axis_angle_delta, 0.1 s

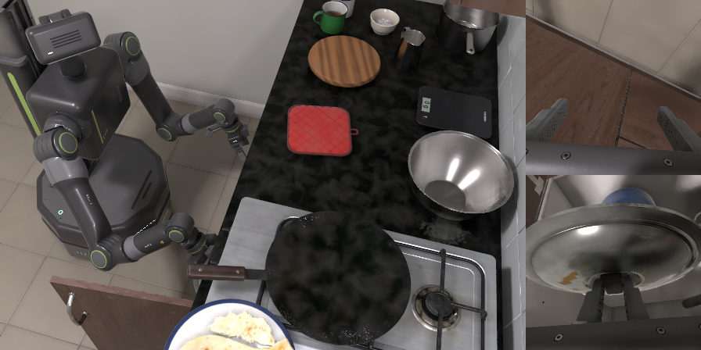R 659 -394 559, 67 -16 -72, 22 97 0, 22. L 565 151 452, 42 -5 -91, -29 94 -19, 110. Camera 886 -1012 1940, -13 58 -80, 97 26 3

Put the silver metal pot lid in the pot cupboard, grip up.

right position: 5.4 -0.8 -0.3; rotation: -0.39 -0.91 -0.16 0.4; gripper: 1.3
left position: 0.0 0.0 0.0; rotation: -0.96 0.25 -0.12 0.1
